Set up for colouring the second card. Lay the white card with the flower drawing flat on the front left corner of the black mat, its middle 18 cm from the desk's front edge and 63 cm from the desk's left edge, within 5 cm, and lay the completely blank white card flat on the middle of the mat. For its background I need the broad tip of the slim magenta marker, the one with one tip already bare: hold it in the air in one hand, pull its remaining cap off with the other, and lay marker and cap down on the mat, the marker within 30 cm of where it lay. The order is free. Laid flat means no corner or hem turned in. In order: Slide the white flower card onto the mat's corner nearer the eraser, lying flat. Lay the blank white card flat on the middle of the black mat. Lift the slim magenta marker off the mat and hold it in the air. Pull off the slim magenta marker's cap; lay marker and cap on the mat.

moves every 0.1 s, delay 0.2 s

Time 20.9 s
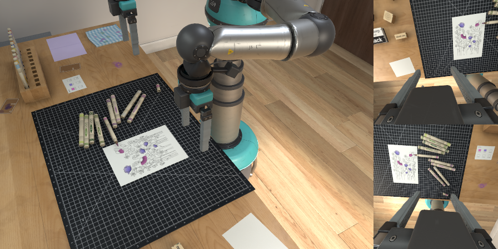C544 R455619456500600501454500589080e446568522 L501628373499600499454500589080e563579399

hold
L497504503499499502500
L492510508497498504500
L485518513495497507500
L478526519493496510500
L475531522492495512500
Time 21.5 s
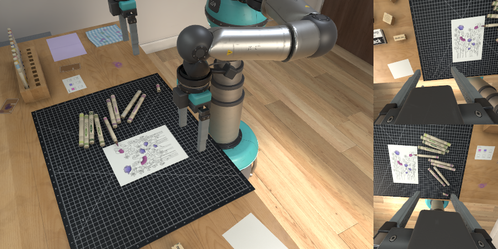C544 R455619456500600501454500589080e446568522 L498632376494600495451501587080e565580400

L474532523492494513500
L473532524492494513500
L473532525491495514500
L473531525491495514500
